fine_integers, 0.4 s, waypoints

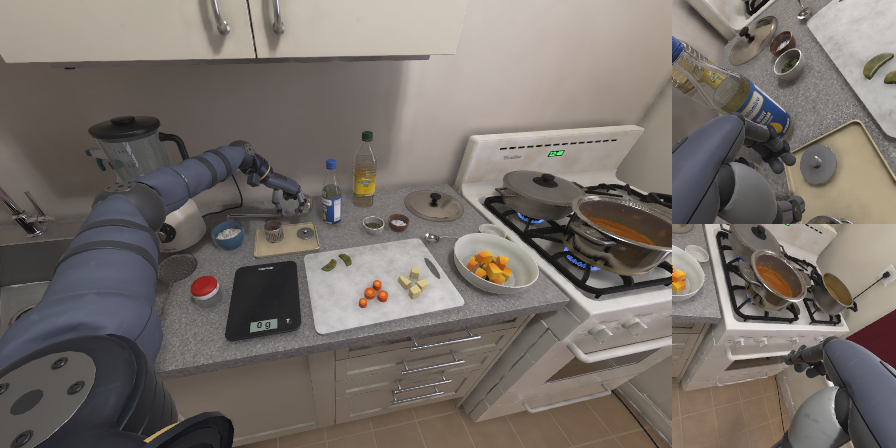R 464 -396 1262, 0 0 -100, 100 0 0, 96, tips 15 -12 123, 21 106 124, 4 106 125, -13 107 122, -28 104 102. L 607 516 1007, 0 0 -100, -77 64 0, 29, tips 14 -24 124, 24 -69 125, 7 -69 125, -10 -40 65, -21 -39 59. Base. Head 32 38. Camera 123 45 1473, 67 42 -61, 53 -85 0
46433,-39611,126215,-22202,-22224,-8,9600,1493,-1203,12306,2112,10564,12425,394,10632,12533,-1255,10667,12163,-2815,10435,10223,60654,51591,100748,-13392,28416,46,2940,1448,-2449,12405,2366,-6880,12495,661,-6897,12516,-991,-3997,6451,-2135,-3899,5870,0,0,0,5582,6619

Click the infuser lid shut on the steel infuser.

46487,-39555,126211,-22198,-22222,-1,9600,1492,-1200,12307,2112,10562,12425,393,10631,12533,-1256,10666,12164,-2815,10434,10224,63470,49005,98974,-13397,28398,41,2923,1461,-2424,12408,2364,-6888,12493,660,-6906,12513,-993,-4002,6597,-2098,-3907,5864,36,0,-1,5580,6620
